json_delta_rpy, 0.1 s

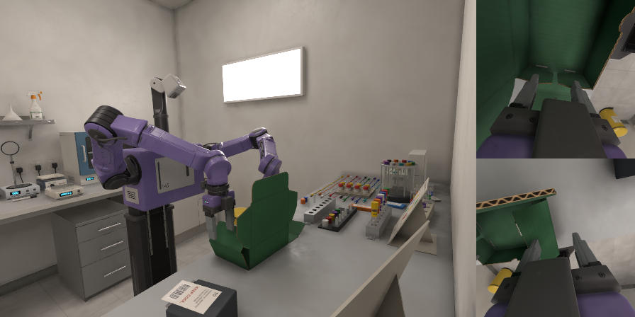R 508 -126 924, 1 4 -100, -7 -100 -4, 65. L 526 135 881, 1 0 -100, -100 7 -1, 66. Base. Camera 1050 -680 1262, -63 76 -14, 77 64 -4

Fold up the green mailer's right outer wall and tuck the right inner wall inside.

{"right": {"position": {"x": 1.0, "y": 9.6, "z": -7.0}, "rotation": {"roll": -0.4, "pitch": 0.2, "yaw": 0.0}, "grip": 0.81}, "left": {"grip": 0.71}}
